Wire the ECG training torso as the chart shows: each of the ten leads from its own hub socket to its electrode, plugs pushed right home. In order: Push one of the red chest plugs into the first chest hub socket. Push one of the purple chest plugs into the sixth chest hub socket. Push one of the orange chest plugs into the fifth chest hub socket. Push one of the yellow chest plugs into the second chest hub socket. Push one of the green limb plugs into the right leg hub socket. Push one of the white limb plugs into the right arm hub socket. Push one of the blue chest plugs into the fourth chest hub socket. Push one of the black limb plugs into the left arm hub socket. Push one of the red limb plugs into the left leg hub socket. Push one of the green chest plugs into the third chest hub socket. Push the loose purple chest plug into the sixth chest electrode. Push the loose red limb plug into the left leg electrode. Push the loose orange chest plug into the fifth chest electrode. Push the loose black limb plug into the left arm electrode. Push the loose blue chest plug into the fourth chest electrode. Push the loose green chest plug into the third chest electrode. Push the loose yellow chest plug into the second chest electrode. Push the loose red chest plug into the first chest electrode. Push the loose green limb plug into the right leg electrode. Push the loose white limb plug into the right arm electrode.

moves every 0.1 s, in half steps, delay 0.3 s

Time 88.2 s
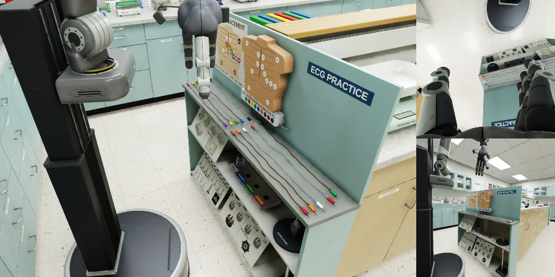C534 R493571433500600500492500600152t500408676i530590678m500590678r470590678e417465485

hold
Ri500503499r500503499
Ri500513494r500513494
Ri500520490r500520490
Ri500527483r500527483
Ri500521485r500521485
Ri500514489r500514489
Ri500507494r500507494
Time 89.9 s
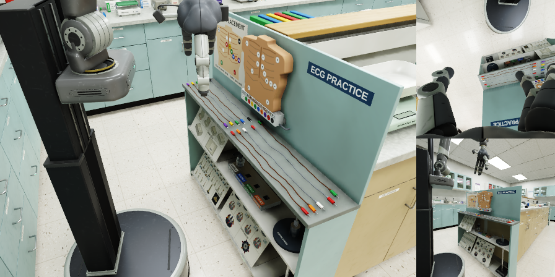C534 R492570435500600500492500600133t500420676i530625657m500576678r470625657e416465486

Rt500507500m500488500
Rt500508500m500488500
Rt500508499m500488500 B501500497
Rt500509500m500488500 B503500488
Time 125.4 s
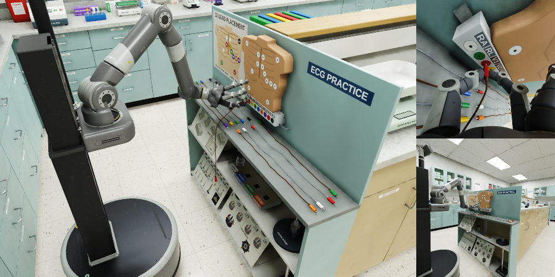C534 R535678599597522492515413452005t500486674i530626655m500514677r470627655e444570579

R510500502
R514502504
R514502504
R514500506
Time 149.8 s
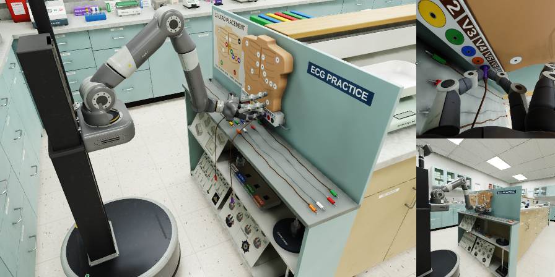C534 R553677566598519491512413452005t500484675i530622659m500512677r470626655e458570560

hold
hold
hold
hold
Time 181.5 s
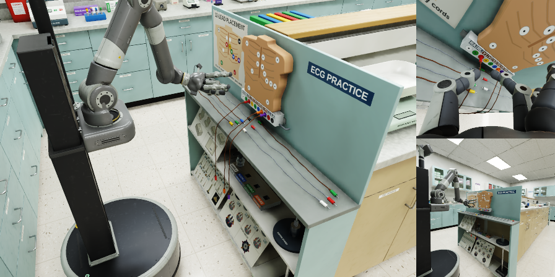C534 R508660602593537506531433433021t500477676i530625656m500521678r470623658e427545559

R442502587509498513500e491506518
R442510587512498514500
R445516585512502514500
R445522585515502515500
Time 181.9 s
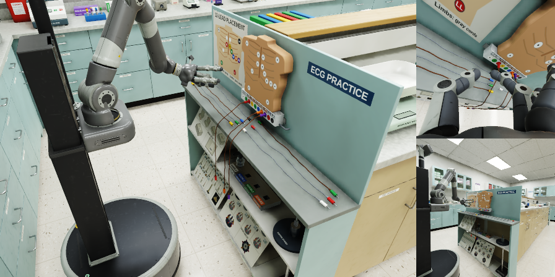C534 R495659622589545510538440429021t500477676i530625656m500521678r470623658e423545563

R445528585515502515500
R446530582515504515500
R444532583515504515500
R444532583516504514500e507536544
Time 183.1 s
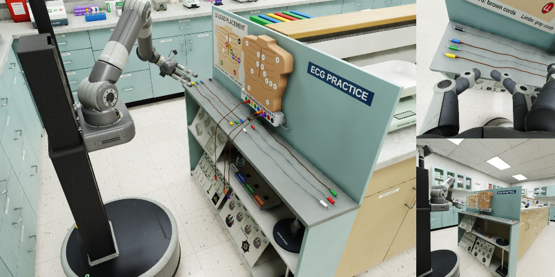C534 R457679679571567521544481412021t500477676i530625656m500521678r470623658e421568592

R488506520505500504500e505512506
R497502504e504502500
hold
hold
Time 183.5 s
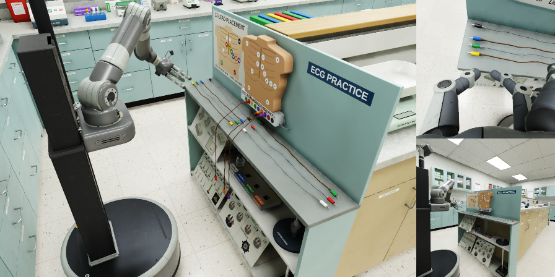C534 R449683690567570525544490411021t500477676i530625656m500521678r470623658e420574597

hold
hold
hold
R516502505
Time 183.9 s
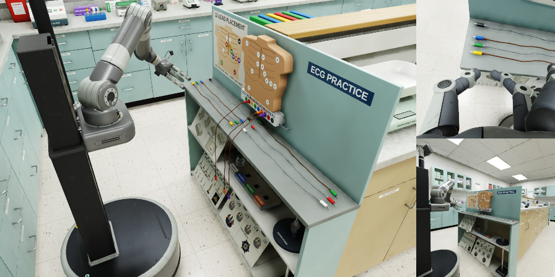C534 R449683690566570525544491410021t500477676i530625656m500521678r470623658e421574597

R533508512
R553514520
R567518524
R575518526503498501500
R575520526
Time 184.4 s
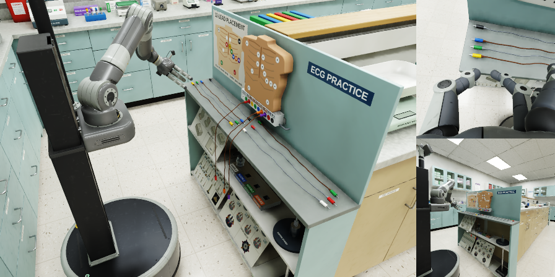C534 R454684692566570525543491410021t500477676i530625656m500521678r470623658e423577598

R559520521
R539522514
R520524508
R505524502
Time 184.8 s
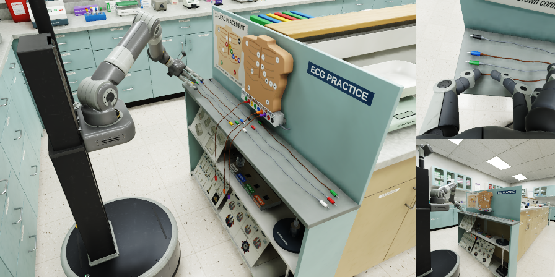C534 R470689698566571525544491410021t500477676i530625656m500521678r470623658e430585599

R490514494
R478504489
R467500484
R459500478
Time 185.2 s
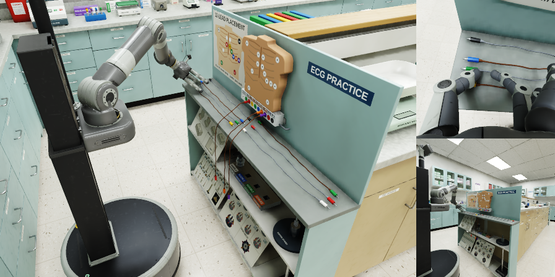C534 R474694699566571526544492411021t500477676i530625656m500521678r470623658e431588601

R459500478e489484497
R468496483
R484480490
R495464496501498497500
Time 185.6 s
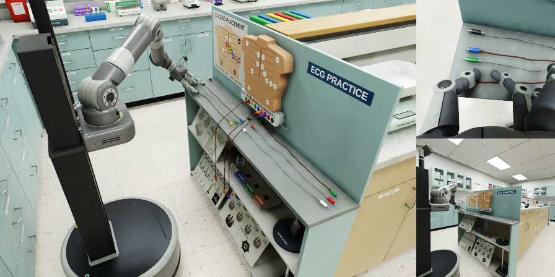C534 R466694695566570527544492411021t500477676i530625656m500521678r470623658e428584600

R502460495505488493500
R504468491511478487500
R505474488514472484500
R505478488514470484500
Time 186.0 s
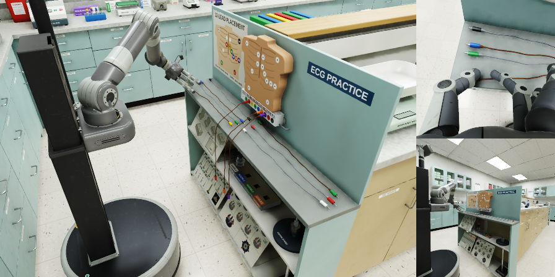C534 R463689694567569529546492412021t500477676i530625656m500521678r470623658e427578597

R506480490514470484500
R506484490514472484500e525484474
R505486488514472484500
R505488488515470485500
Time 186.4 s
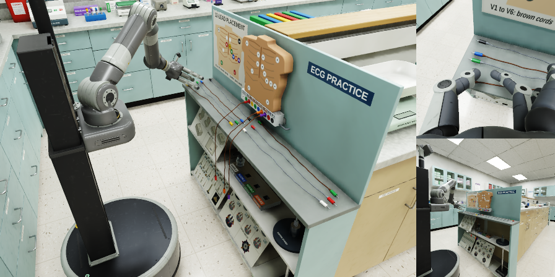C534 R464683692566557549563494423021t500477676i530625656m500521678r470623658e427570591

R504492486512468485500
R504496486511468483500
R504502486512468485500
R504504486512468485500
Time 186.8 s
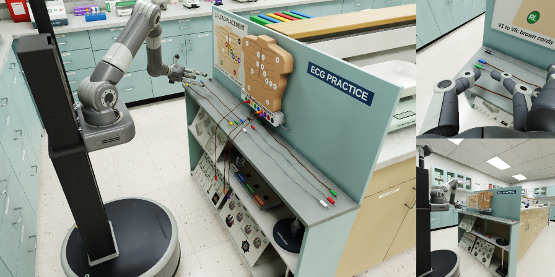C534 R465679690559543568578492438021t500477676i530625656m500521678r470623658e434569585

R506504486511468483500
R504504486511468483500
R504506486511468483500
R507508487510468484500
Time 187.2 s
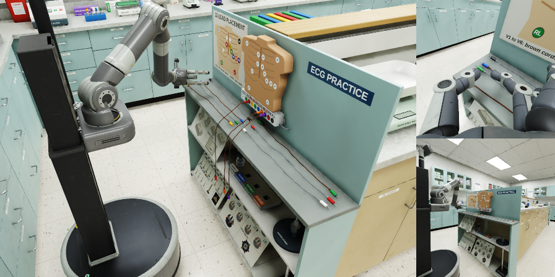C534 R465679687545531584589486457021t500477676i530625656m500521678r470623658e444573581

R505508488506468486500
R502508490499466485500
R501510493493466486500
R500512496489468488500e497492495
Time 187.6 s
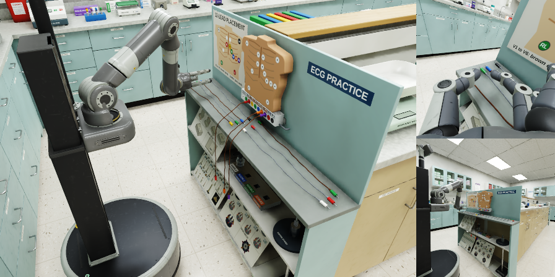C534 R466681684527520594595477478021t500477676i530625656m500521678r470623658e453578576

R498512496486468487500
R496510497485468488500
R496510497483470489500
R496512497482470487500
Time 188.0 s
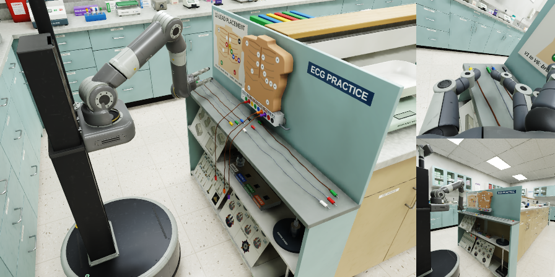C534 R464683683505524597594467504021t500477676i530625656m500521678r470623658e453576575

R496510500485470488500
R496510500485472490500
R496508497486478491500
R496504500490484494500
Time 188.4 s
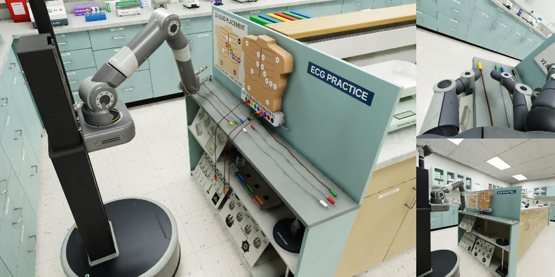C534 R463686682486537592587460530021t500477676i530625656m500521678r470623658e452575575

R499502498495492496500
hold
hold
hold
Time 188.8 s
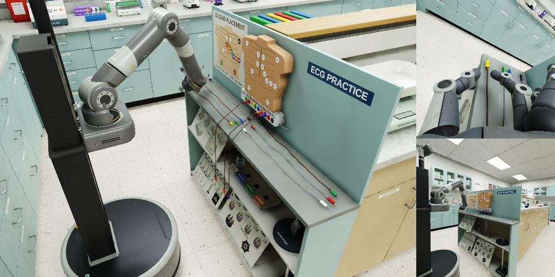C534 R462688682475545586579458545021t500477676i530625656m500521678r470623658e450575576

hold
R497506515500498500500t500491500m500509500
R493514531500496500500t500490500m500510500
R489522549498494501500e495534534
R489526556500494500500e494542539
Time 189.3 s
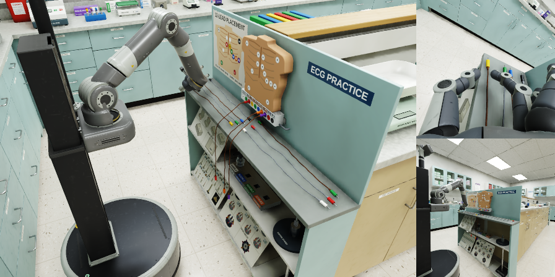C534 R462688682475545585578458546021t500477676i530625656m500521678r470623658e450575577

R491528548500494500500
R496530531
R497526515
R497524504502500499500
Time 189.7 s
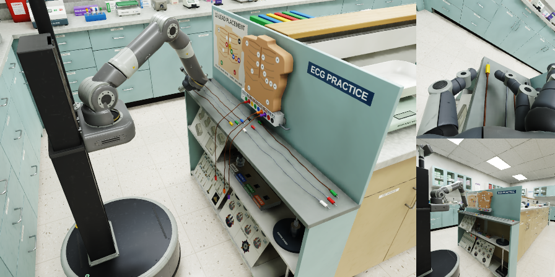C534 R459693693470545584576458550040t500467676i530625656m500531678r470623658e450584584

R493514495
R485504488
R482498487
R483500489
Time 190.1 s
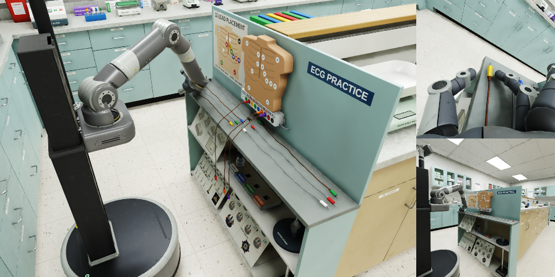C534 R459699696469545584575458551040t500467676i530625656m500531678r470623658e450589586

hold
hold
R504496503
R509494504
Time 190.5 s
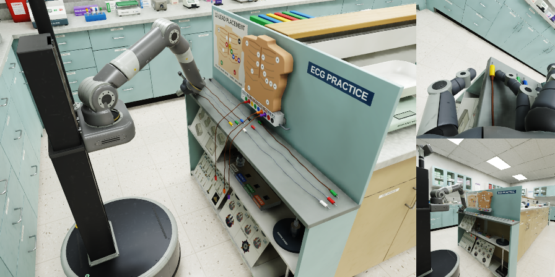C534 R455699693469545584575458550041t500467676i530625656m500531678r470623658e450587586

R506496503
R503498501
hold
hold
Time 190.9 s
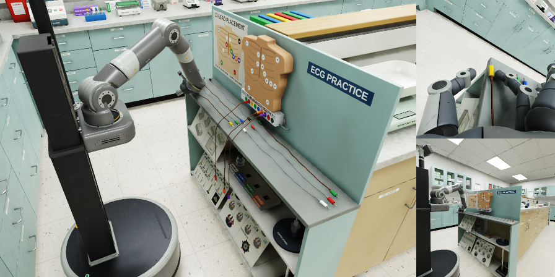C534 R456698694469545584575458550041t500467676i530625656m500531678r470623658e450587586

R500500500
hold
Rt500504500m500497500r500502498
R501498502500498500500t500510500m500489500
R505496504500496500500t500507499i500499502m500490498r500500499
R507494505500496500500t500502500i500500501m500499500r500502498
R506496503500496500500t500501500m500498500
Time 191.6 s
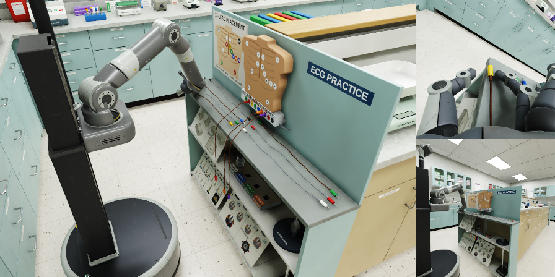C534 R456698694469545584575458551038t500469676i530625656m500530678r470623659e450587586

R504498503500496500500t500512496i500497503m500483494r500502498
Rt500502501i500499500m500499501r500504496
Rt500505499i500500499m500495499r500503497
R499498498t500510497i500497503m500487496r500499500
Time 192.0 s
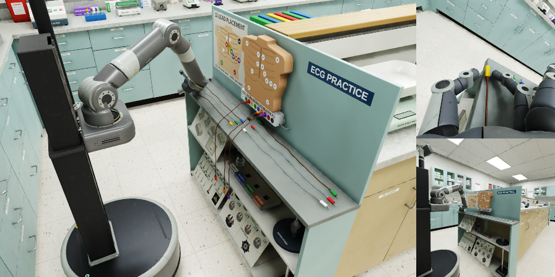C534 R457697695466545583574458553025t500474675i530624657m500523677r470621660e450588586

R496498497i500492506m500485495r500495504
R494498497t500496502i500502498m500508503r500505496
R494500497i500505496m500510504r500506495
R497500499t500494502m500511503
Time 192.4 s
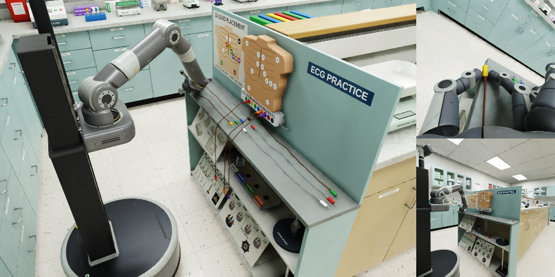C534 R457697695466545582573458553008t500482674i530622659m500512675r470617664e450588586

Rt500497501m500504501r500505496
Rt500499500m500499500
Rr500505496
Rr500503497
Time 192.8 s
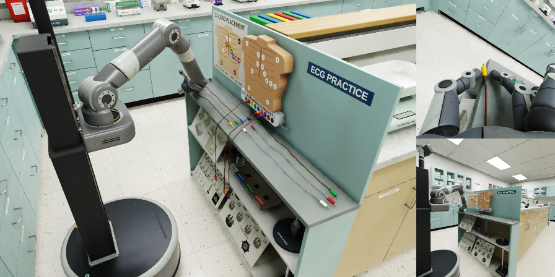C534 R456697695466545582573458553022t500477676i530625657m500522679r470619662e450587586

Rt500502500m500497500
Rt500505500m500494500
hold
Rt500499500m500494500
